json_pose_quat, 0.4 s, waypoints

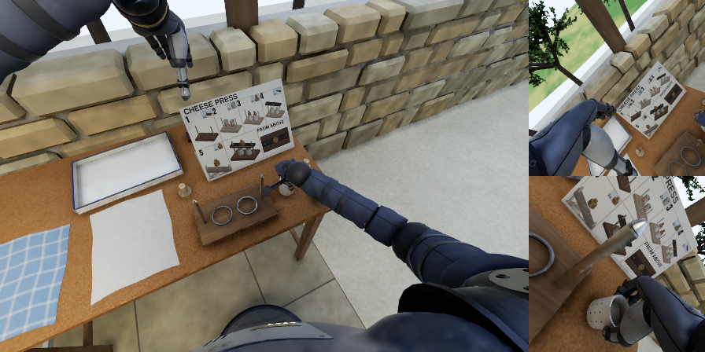R 576 -185 64, 6 -25 -97, 97 26 0, 52, tips 15 13 125, 21 80 125, 3 80 126, -12 74 122, -27 75 109. L 567 63 513, 0 0 -100, -100 0 0, 96, tips 15 12 123, 21 -106 124, 4 -106 125, -13 -107 122, -28 -104 102. Base. Camera 123 -14 753, 58 -11 -81, -19 -98 0
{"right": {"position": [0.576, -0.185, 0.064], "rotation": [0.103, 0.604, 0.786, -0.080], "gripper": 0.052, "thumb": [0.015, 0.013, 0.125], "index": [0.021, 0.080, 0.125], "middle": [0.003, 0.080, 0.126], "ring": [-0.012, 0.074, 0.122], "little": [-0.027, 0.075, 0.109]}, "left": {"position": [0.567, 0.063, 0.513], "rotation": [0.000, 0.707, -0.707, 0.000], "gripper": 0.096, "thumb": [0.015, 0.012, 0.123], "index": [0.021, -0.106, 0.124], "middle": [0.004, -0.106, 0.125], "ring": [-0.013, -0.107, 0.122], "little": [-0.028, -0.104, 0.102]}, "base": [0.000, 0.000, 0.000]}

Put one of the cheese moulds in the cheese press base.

{"right": {"position": [0.584, -0.149, 0.133], "rotation": [0.103, 0.605, 0.786, -0.080], "gripper": 0.037, "thumb": [0.015, 0.033, 0.121], "index": [0.020, 0.067, 0.124], "middle": [0.004, 0.072, 0.124], "ring": [-0.013, 0.071, 0.121]}, "left": {"position": [0.566, 0.063, 0.513]}}
